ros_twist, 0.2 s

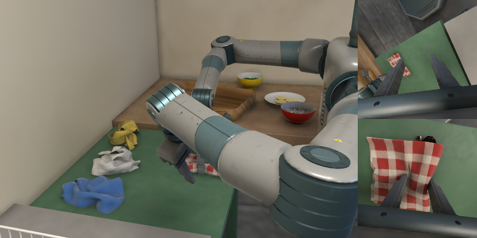R 503 -49 14, 0 0 -100, 0 100 0, 48. L 437 298 222, -7 -54 -84, 36 77 -52, 60. Base. Camera 241 1066 694, 27 -88 -39, -96 -28 -4

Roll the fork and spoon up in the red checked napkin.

right_twist: {linear: {x: -0.001, y: -0.002, z: -0.002}, angular: {x: 0.00, y: 0.00, z: 0.00}}
right_gripper: {position: 0.046}
left_twist: {linear: {x: 0.000, y: 0.000, z: 0.000}, angular: {x: 0.00, y: 0.00, z: 0.00}}
left_gripper: {position: 0.060}
cmd_vel: {linear: {x: 0.000, y: 0.000}, angular: {z: 0.00}}
